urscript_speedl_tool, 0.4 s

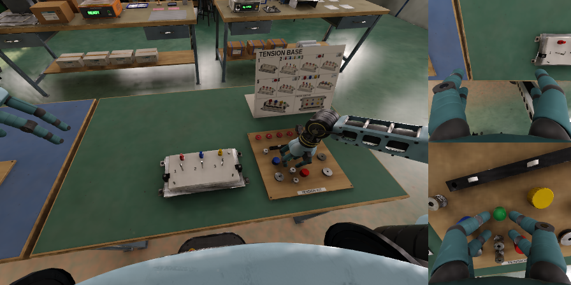R 312 553 302, 0 100 0, 100 0 -7, 29, tips 18 -23 131, 19 23 131, -19 23 131, -19 -23 131. L -401 260 203, 0 100 0, 99 0 13, 112, tips 19 66 131, 19 -66 131, -19 -66 131, -19 66 131. Base. Camera 570, 0 81 58, 100 0 0

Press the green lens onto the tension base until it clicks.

speedl(in_tool([0.000, 0.000, 0.000, 0.00, 0.00, 0.00]), a=5) # right
rq_move(211) # right
set_thumb([0.000, 0.014, 0.000]) # right
set_index([0.000, -0.012, 0.000]) # right
set_middle([0.000, -0.013, 0.000]) # right
set_ring([0.000, 0.013, 0.000]) # right
speedl(in_tool([0.000, 0.000, 0.000, 0.00, 0.00, 0.00]), a=5) # left
rq_move(0) # left
set_thumb([0.000, 0.000, 0.000]) # left
set_index([0.000, 0.000, 0.000]) # left
set_middle([0.000, 0.000, 0.000]) # left
set_ring([0.000, 0.000, 0.000]) # left
set_base([0.000, 0.000, 0.000])
